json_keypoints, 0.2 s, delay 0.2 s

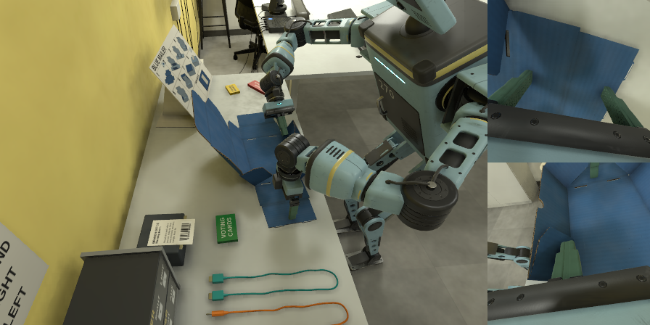R 460 -74 842, -6 82 -57, 100 8 0, 0. L 536 213 815, 0 0 -100, 1 100 0, 110. Base. Camera 748 733 1527, -11 -70 -70, -98 18 -3
{"right": {"points": [467.3, -172.0, 910.9, 450.1, -74.5, 842.3, 470.0, -73.0, 842.4]}, "left": {"points": [536.9, 213.3, 934.6, 537.0, 278.0, 814.5, 535.9, 148.5, 814.6]}, "base": [0.0, 0.0, 0.000]}

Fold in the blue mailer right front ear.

{"right": {"points": [492.5, -208.7, 919.5, 481.2, -110.4, 850.9, 501.2, -110.1, 851.0]}, "left": {"points": [538.9, 214.1, 912.8, 538.5, 278.0, 792.3, 536.7, 148.4, 793.3]}, "base": [-0.1, 0.0, 0.000]}
